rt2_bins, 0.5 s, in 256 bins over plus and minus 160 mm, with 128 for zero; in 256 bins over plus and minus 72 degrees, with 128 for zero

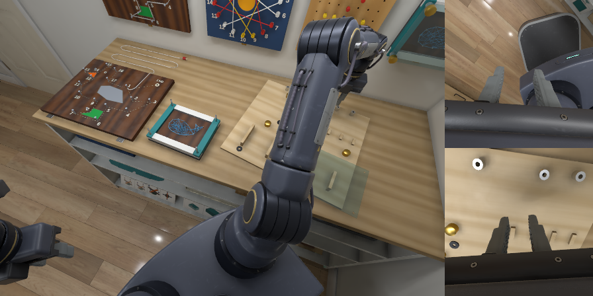R 249 -712 99, 0 1 -100, -81 -58 0, 26. L 253 199 222, 0 0 -100, -34 -94 0, 40. Base. Head -36 58. Camera 27 -42 689, 43 -31 -85, -59 -81 0

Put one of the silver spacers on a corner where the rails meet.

0 121 82 93 128 128 128 195 128 128 128 128 128 128 161 128 128 128 128 128
